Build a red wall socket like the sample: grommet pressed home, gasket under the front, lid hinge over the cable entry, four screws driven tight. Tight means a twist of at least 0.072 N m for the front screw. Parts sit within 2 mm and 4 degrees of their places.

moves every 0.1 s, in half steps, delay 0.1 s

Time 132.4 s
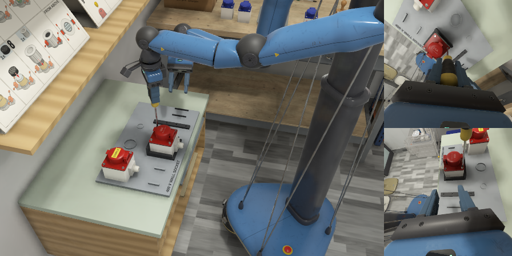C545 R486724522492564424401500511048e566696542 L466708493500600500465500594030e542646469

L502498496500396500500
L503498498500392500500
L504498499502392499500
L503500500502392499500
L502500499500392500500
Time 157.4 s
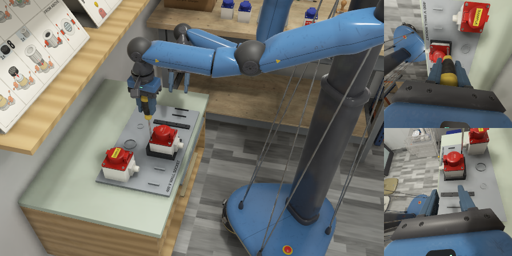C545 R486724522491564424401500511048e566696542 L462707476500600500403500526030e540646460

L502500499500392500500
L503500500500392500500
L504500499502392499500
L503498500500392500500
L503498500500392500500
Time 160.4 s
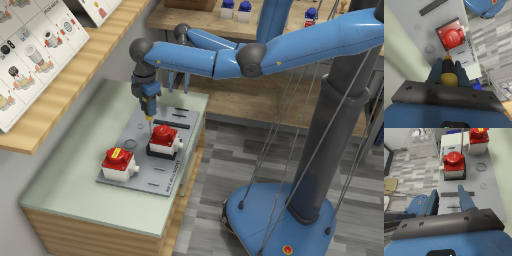C545 R486724522491564424401500511048e566696542 L463708477499600500557500418030e541648461

L500504497499608498500
L500504497499608498500
L500504497500610500500
L500504497500610500500
L499504498499610498500
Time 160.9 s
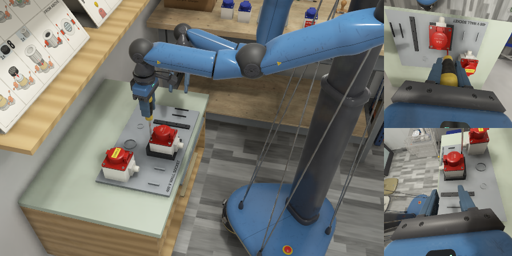C545 R486724522491564424401500511048e566696542 L463708476499600500458500409030e541648460

L499504498499610498500
L499504498500610500500
L499504498500608500500
L497504500500608500500
L498504501500610500500
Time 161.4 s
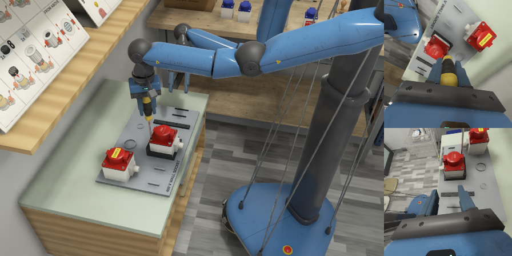C545 R486724522491564424401500511048e566696542 L462708476500600500400500490030e541646460

L498504501500610500500
L498504501500610500500
L500504503500608500500
L501504502500602500500
L501504502500564500500
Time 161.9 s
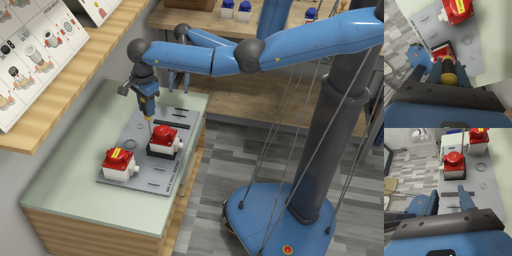C545 R486724522491564424401500511048e566696542 L461708477500600500441500581030e540644461

hold
L500504500500504500500
hold
L502502499
L502498499
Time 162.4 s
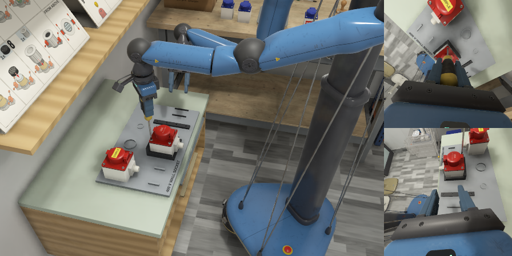C545 R486724522491564424401500511048e566696542 L462708477500600500457500590030e540644461

L500492500500492500500
L499492498500454500500
L500494497500414500500
L503498498500396500500
L503498498500392500500
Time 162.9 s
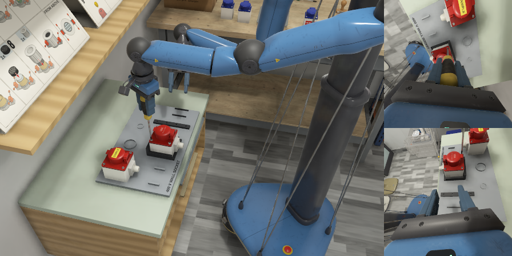C545 R486724522492564424401500511048e566696542 L461707476500600500422500563030e540645460

L503498498500392500500
L503500498500392500500
L503500498500392500500
L502498499500392500500
L503498500502392499500
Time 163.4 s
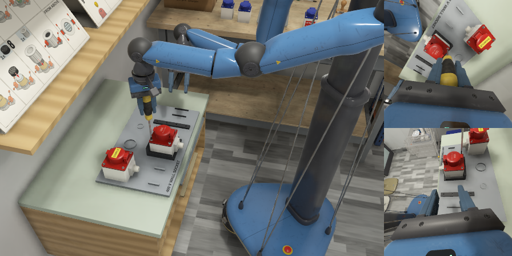C545 R485724522492564424401500511048e566696542 L462707476500600500407500464030e541647460

L503498500500392500500
L503498500500392500500
L502498503500392500500
L501500502500392500500
L501500502500392500500
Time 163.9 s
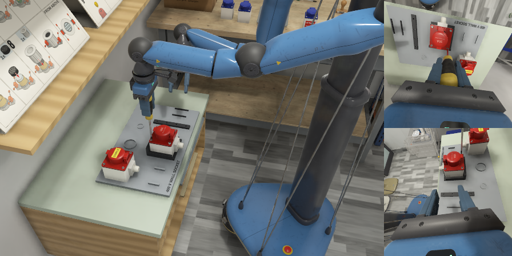C545 R486724522491564424401500511048e566696542 L463707476500600500484500401030e541647460

L502500503500392500500
L502498503500394500500
L501498502500392500500
L501498502500392500500
L500498503500392500500
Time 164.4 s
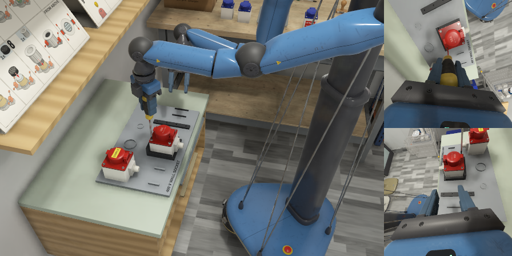C545 R486724522491564424401500511048e566696542 L463707477500600500577500436030e541647461

L498498504501392502500
L498500501501392502500
L498500501500392500500
L498498501500392500500
L498498501500400500500
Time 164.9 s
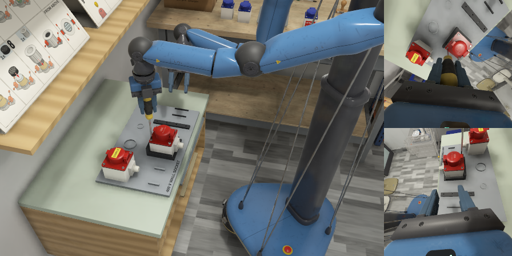C545 R486724522491564424401500511048e566696542 L462707477500600500594500534030e541647461

L500506500500438500500
L500510500500486500500
L502508499500544500500
L503506500500588500500
L504504499500606500500
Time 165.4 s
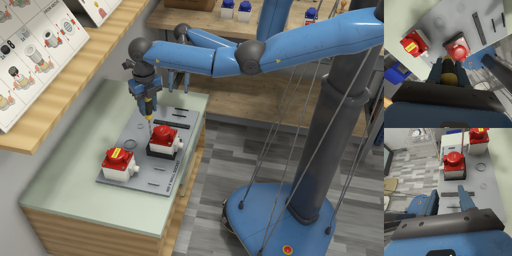C545 R486724522491564424401500511048e566696542 L462708477499600500589500546030e540646461

L504504499500608500500
L503504498499610498500
L503504498499610498500
L503504498500610500500
L502504496500610500500
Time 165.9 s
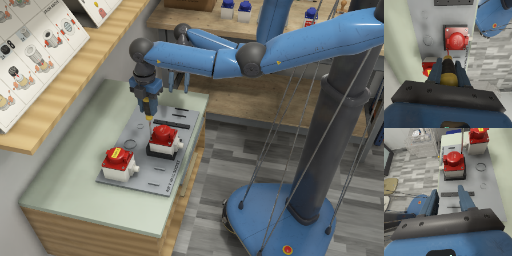C545 R486724522491564424401500511048e566696542 L463708477499600500585501447030e541647461

L500504497499610498500
L500504497499610498500
L500504497499610498500
L500504497500608500500
L500504497500608500500
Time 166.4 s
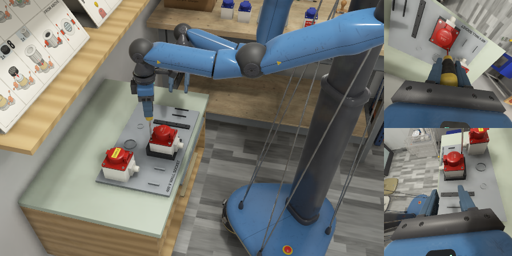C545 R486724522491564424401500511048e566696542 L463708476500600500497500400030e541647460

L500504497500610500500
L499504498499610498500
L499504498499610498500
L499504498500610500500
L499504498500610500500
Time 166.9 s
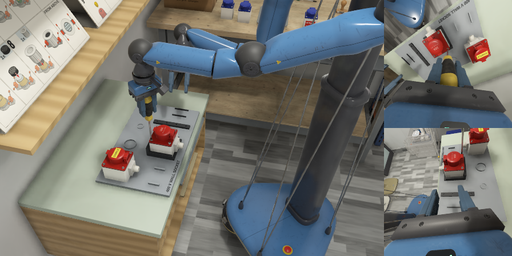C545 R486724522491564424401500511048e566696542 L462708476500600500413500451030e541647460

L498504501500610500500
L498504501500608500500
L498504501500608500500
L500504503500610500500
L500504503500610500500
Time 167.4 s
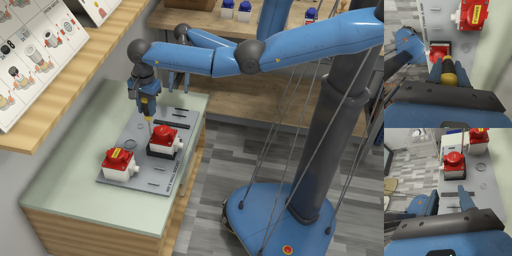C545 R486724522491564424401500511048e566696542 L462708476500600500414500551030e540645460

L501504502500602500500
L501504502500564500500
hold
hold
hold
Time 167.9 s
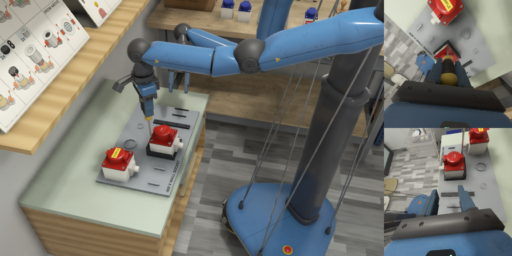C545 R486724522491564424401500511048e566696542 L462708477500600500457500590030e540645461

L500498500
L500492500500494500500
L500492497500454500500
L500494497500412500500
L503498498500396500500
L503498498500392500500
